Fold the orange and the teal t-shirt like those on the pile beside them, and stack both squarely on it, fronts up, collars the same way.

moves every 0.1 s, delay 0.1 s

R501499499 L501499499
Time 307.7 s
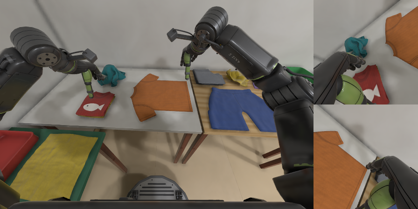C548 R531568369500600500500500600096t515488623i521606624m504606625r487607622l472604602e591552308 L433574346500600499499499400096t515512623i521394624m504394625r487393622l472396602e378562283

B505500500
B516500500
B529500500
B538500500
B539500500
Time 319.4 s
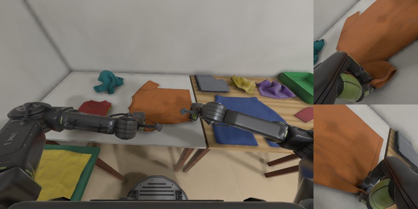C548 R546625340500600503505497600000t515531624i521545624m505545623r487547621l473549609e615578280 L479625326500600503495503400000t515463625i522450626m505451625r488453622l473451610e401572304

Rt504535485m500491496
Rt504535484
hold
Rt504536484
R500501500 L499501500
R500499500 L499496501499501500500
R500496500499501500500 L499490503
R500494499498501500500 L499486504498501500500
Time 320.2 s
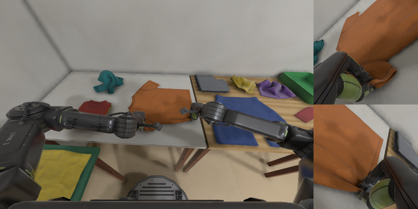C548 R546624340500600503506497600000t516532624i521546624m505545625r487547621l473549609e615578280 L479624326500600502494502400000t515463625i522449626m505451625r488453622l473451610e400572303

R500493499498501500500 L500483505
R500492500498501500500 L500482506498500500500e501485504
R500492501497500500500 L500482508498500500500
R500493502496500500500 L501482510498500500500
R500494503496500501500 L501482513498500500500
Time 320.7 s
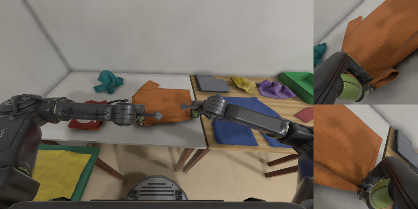C548 R547621340500600497507503600000t516532624i521546624m505545625r487547621l473549609e614576281 L479615329500600498493498400000t515463625i522449626m505451625r488453622l473451610e400565305

R500495504496500501500 L501483515498500500500
R500495505496500500500 L500485515498500500500
R500496505497500500500 L500487515498500500500
R500496504497500500500 L501489516498500500500
R500497503496500500500 L501491517497500500500
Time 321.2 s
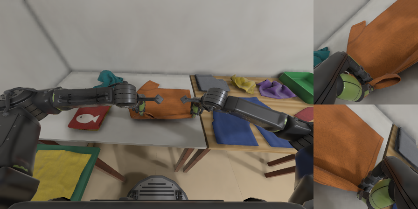C548 R547619343499599490507510599000t516532624i521546624m505545625r488547621l473549609e613575284 L479607338500600494493494400000t515463625i522449626m505451625r488453622l473451610e401560306

R500497504496500500500 L500492517497500500500
R500498504497500500500 L500493516498500500500
R500498503498500500500 L501495515499500500500
R500498503498500500500 L501496513499500500500
R500499502498500500500 L500497510499500500500e505494503
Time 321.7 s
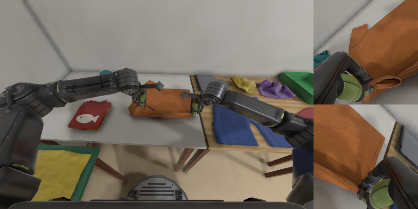C548 R547618345499599484507516598000t516532624i521546624m505545625r487547621l473549609e611574286 L480604347499599489493489401000t515463625i522449626m505451625r488453622l473451610e404558308

L500498505e501495501
Le500499500
L499499499
hold
hold
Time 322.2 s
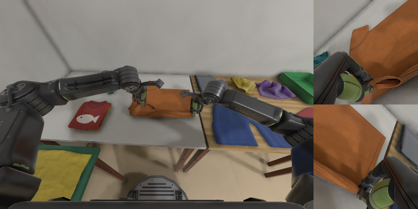C548 R547619345499598482507518598000t516532624i521546624m505545625r488547621l473549609e611574287 L480604349499599489493489401000t515463625i522449626m505451625r488453622l473451610e405557308

L500499499
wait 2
R500499501499500500500 L500500503499500500500
R500499503498500500500 L500501509498500500500
R500499504497500501500 L500502512498500500500
R500499504496500501500 L500503513498500500500
R500500504496500500500 L500504514498500500500
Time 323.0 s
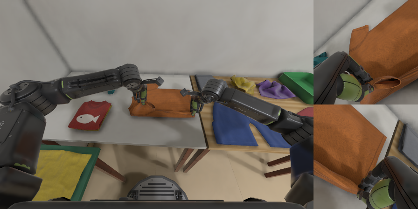C548 R547619346498598479507521598000t516532624i521546624m505545625r488547621l473549609e610574288 L480605353499599486493486401000t515463625i522449626m505451625r488453622l473451610e406557309

R499500505496500500500 L501504514497500500500
R499500505496500500500 L501505515497500500500
R500501504496500500500 L500506515498500501500
R500502504496500500500 L501508514497500501500
R500502505496500501500 L501509514497500500500
